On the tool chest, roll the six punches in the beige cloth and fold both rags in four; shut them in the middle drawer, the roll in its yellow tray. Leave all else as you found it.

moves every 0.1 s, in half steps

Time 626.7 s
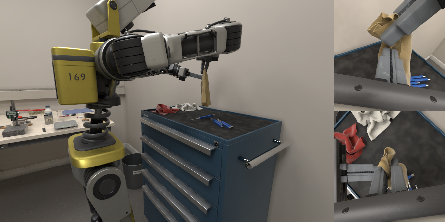C511 R550492480497585553600500504008e546469382 L549499477596526487487500401001e435493521

hold
hold
hold
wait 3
L501506499
L503512497
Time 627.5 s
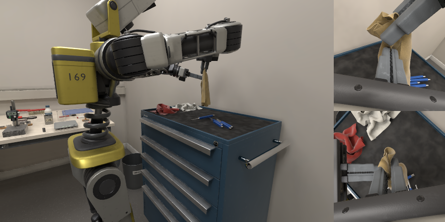C511 R550493480497585553600500504008e546469382 L549499477596526487487500401001e435493521

L501518496
L500520497
L501522496
L501524496
L500526494
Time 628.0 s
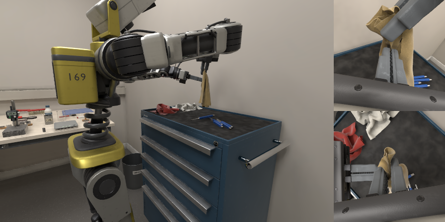C511 R551494480497585552600501504008e546469382 L550502476596524487487501401001e435496520

R499492501501500499500 L500528494
hold
L500522494
hold
hold
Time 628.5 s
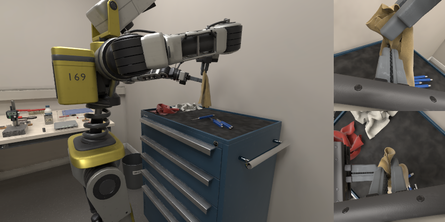C511 R551494480498585552600500504008e546469383 L550503476596523488487501401001e435498520

hold
hold
hold
hold
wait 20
L500524494
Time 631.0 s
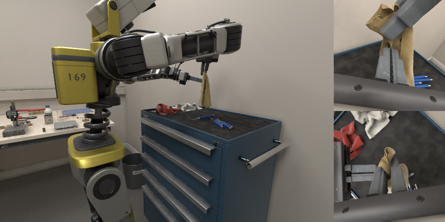C511 R551494480498586552600500504008e546469383 L550503476596523488487501401001e435498520

L500528494
L500532492
L500532492
R499482501504500501497 L500534492
L500534492
